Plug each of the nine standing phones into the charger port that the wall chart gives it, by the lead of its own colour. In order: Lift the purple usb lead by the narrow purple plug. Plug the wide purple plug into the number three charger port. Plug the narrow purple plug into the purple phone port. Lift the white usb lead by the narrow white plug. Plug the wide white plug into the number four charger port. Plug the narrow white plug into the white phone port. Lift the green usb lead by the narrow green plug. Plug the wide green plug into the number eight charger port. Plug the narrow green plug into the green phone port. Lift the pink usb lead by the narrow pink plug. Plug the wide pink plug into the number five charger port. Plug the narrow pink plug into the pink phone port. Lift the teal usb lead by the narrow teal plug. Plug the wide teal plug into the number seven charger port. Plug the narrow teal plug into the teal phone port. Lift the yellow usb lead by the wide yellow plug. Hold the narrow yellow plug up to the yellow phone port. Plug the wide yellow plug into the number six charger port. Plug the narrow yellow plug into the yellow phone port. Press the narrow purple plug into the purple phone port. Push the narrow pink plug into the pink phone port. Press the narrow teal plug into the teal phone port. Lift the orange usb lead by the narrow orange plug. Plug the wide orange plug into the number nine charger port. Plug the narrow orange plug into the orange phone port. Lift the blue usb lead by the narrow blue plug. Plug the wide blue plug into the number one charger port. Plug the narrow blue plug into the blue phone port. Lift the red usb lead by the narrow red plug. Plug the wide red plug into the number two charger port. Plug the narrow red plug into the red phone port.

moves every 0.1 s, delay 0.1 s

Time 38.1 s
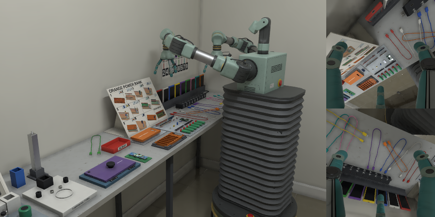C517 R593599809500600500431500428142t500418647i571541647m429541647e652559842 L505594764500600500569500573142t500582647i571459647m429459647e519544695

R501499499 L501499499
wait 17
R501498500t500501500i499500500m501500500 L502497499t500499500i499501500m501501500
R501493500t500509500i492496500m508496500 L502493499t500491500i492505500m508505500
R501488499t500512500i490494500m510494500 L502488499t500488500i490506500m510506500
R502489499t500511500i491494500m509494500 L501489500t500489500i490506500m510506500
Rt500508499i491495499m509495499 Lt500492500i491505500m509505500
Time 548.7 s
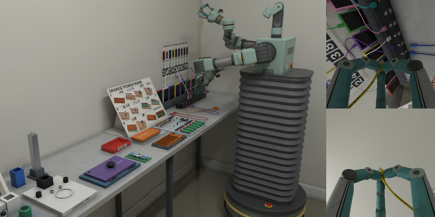C517 R563494826424458550465591523009t500494633i513508633m486508633e630552852 L565623825440564547557576469007t500510631i512495633m489495632e559580741

hold
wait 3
R502499501499500500500
R508502510497499500500
R517506523493498500500
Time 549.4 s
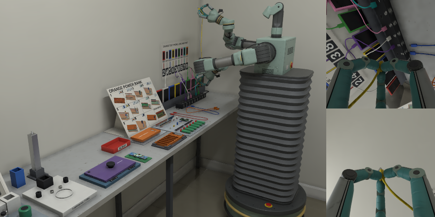C517 R563494826424458550465591522009t500494633i513508633m486508633e630553853 L565623825440564547557576469007t500510631i512495633m489495632e559580741

R528514540487495501500
R536522552480493502500 L501498499
R539533558473492503500 L499497497
R537541556467492503500 L496495493499500500500
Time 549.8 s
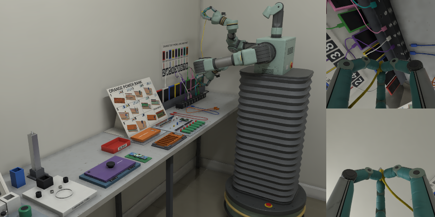C517 R574502843421468552462592500009t500494633i513508633m486508633e641563862 L565622824440564547557576468007t500510631i512495633m489495632e558580741

R532550548462492503500 L491492487498499500500
R527555540458493504500 L488489481497499499500e490487485
R521558532456495504500 L485487477497499499500e488484481
R517559526455498504500 L484486476496500499500
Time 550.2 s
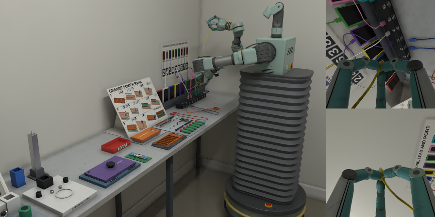C517 R584521859417490555460579453009t500494633i513508633m486508633e650582864 L561620819440566545557575467007t500510631i512495633m489495632e555576736

R512560520455501504500 L484487477496500498500
R509561516455503504500 L484487479496500498500
R506561512455506504500 L485488481496499498500
R505557509458507503500 L487490484496499498500
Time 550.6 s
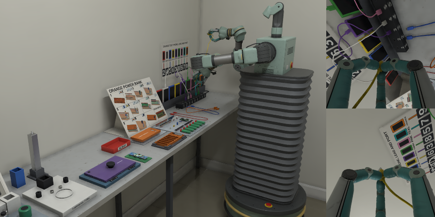C517 R588544866418516555455540420009t500494633i513508633m486508633e650599856 L555616812441569541559572463007t500510631i512495633m489495632e552571729

R503539505471506502500 L492493489
R502519502485504500500 L497496494498500499500
hold
L501498499i476511477m523511478
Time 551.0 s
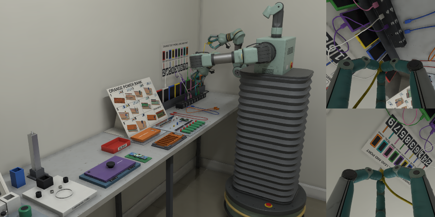C517 R588555867420529553450518415009t500494633i513508633m486508633e647605849 L553614809442572539560570461007t500510631i512495633m489495632e551569727

hold
hold
hold
hold
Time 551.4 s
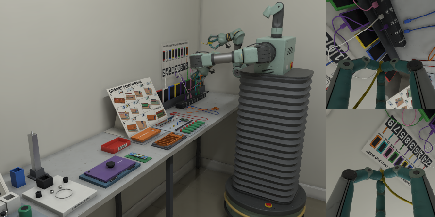C517 R588555867421529553450518415009t500494633i513508633m486508633e647605849 L553614809442572539560570461007t500510631i512495633m489495632e551569727

R502497497
hold
hold
Rt500516487i474486474
hold
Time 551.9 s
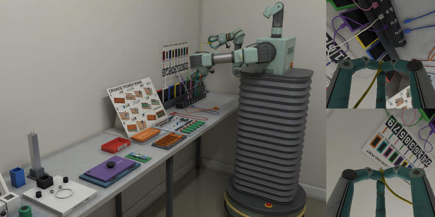C517 R588555867421529553450518415009t500494633i513508633m486508633e647604849 L553614809442572539560570461007t500510631i512495633m489495632e551569727

hold
hold
hold
hold
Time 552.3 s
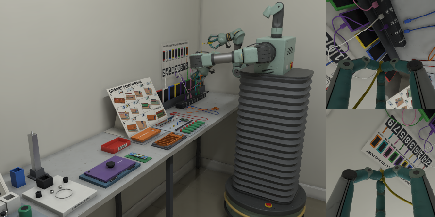C517 R588555867421529553450518415009t500494633i513508633m486508633e647604849 L553614809442572539560570461007t500510631i512495633m489495632e551569727

hold
Re509498511
Re518493522
R501498499e526487531
Re528483533
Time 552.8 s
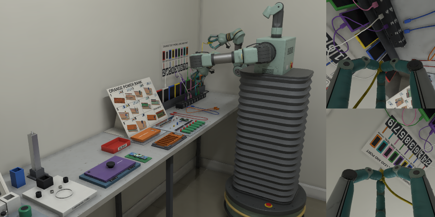C517 R588555867421529554450518416009t500494633i513508633m486508633e651602855 L553614809442572539560570461007t500510631i512495633m489495632e551569727

Re529480533
Re526481528 L501499499
hold
hold
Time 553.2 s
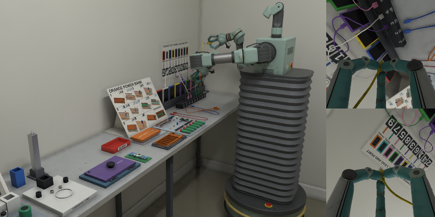C517 R588555867421529554449518416009t500494633i513508633m486508633e660595864 L553614809442572539560570461007t500510631i512495633m489495632e551569727

R501498498500499500500
R501498498
hold
hold
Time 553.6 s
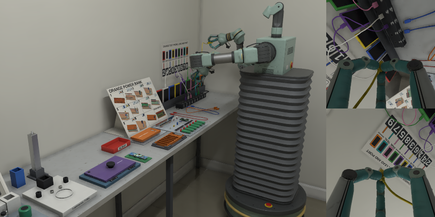C517 R588555867420529553450518415009t500494633i513508633m486508633e660595865 L553614809442572539560570461007t500510631i512495633m489495632e551569727

R501520500485505501500 L498497497499500499500t500486490i475511477m524510478
R500541500471510502500 L495495495498500498500
R498557498460515503500 L494495495498500497500
R496558495459517502500e501523486 L495496497498500497500
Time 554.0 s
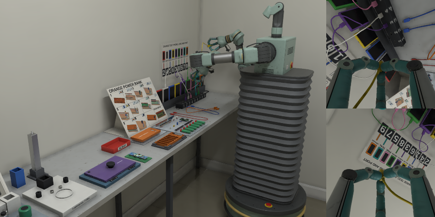C517 R588566868424541551442494419009t500494633i513508633m486508633e660601861 L552614808443573538562568460007t500509632i512494633m489494632e550568725

R493557491459519501500e506509497 L496497500498500497500
R492553489463520500500e510497508 L497498501498500497500
R495537491474516500500e508494509
hold
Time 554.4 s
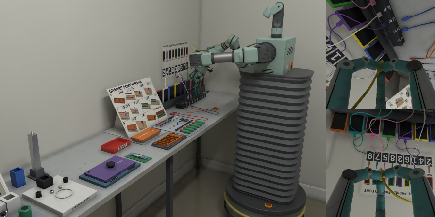C517 R585586865434561544427462444009t500494633i513508633m486508633e663603862 L550613809446576536564565458007t500509632i512494633m489494632e550567725

hold
R501498498499500500500 L501498499
hold
R501498499
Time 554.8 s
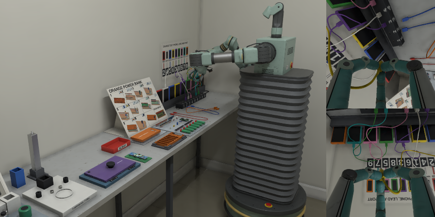C517 R585587864435563543426460447009t500494633i513508633m486508633e663602862 L550613809446576536564565458007t500509632i512494633m489494632e550566725

hold
hold
R500501498498501500500
R496518493487509499500e499497501 L499499500499500499500
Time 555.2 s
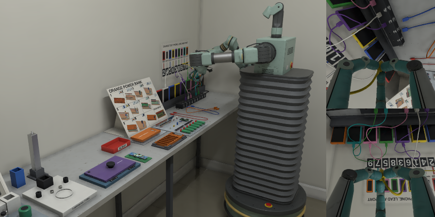C517 R585588864435563543425459447009t500494633i513508633m486508633e663602862 L550613809446576536564565458007t500509632i512494633m489494632e550566725

R492537487476518499500e496501497 L497499502498501498500
R488552483468526498500e491507490 L495498503497501497500
R486558481466529497500e486515482 L494498503497500496500
R485560480467531495500e483517477 L493498504497500496500
